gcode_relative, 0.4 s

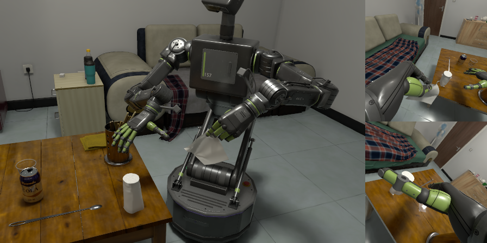R 555 -156 732, 16 -6 -99, 93 -34 17, 88, tips 123 19 42, 23 120 118, 4 123 122, -17 138 104, -38 123 85. L 603 132 884, -11 -64 -76, -98 18 -1, 0, tips 15 -39 125, 18 -52 126, 6 -45 63, -10 -43 56, -22 -42 51. Camera 1427 360 1323, -84 -33 -43, -39 92 5

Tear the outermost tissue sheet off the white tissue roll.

T1 G91 G1 X0.0 Y0.0 Z0.0 A0.0 B0.0 C0.0 S88.3
T1 M100 (ring) 0.1 1.3 -0.8
T2 G91 G1 X0.0 Y0.0 Z0.0 A0.0 B0.0 C0.0 S0.4
